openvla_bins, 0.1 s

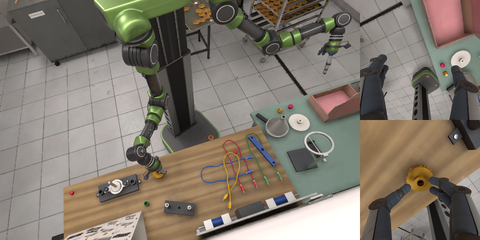R -127 285 1174, 7 47 88, -92 -32 24, 37, tips 0 -27 145, 12 27 147, -12 27 146. L 841 -340 1223, 15 49 86, -18 86 -47, 126, tips 0 75 145, 12 -74 147, -12 -74 147. Base. Camera 2047, -10 -49 -87

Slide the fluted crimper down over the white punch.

128 130 131 128 128 128 57 128 128 128 128 128 128 128 128 128 128 128 128 128 128 128 255 128 128 128 128 128 128 128 128 128 128 128 128
